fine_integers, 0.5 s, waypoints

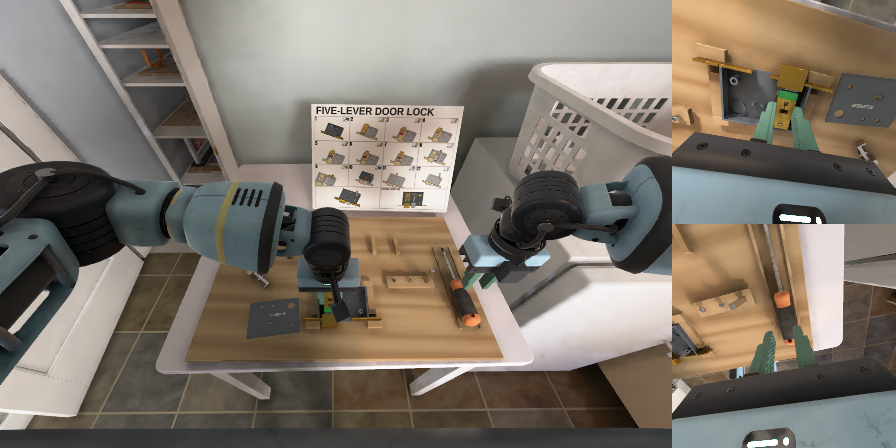R 433 -276 850, 0 0 -100, 1 -100 0, 26. L 430 13 786, 1 0 -100, 0 100 0, 23. Base. Head 0 48. Camera 204 0 1276, 67 0 -74, 0 -100 0
43294,-27647,84975,31402,93,-45,2592,43049,1314,78572,-50,31362,59,2292,0,0,0,-14,8385

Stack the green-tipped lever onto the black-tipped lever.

43302,-27645,84972,31402,93,-46,2592,43063,1333,78582,-51,31355,66,3792,-12,-12,0,-1,8384
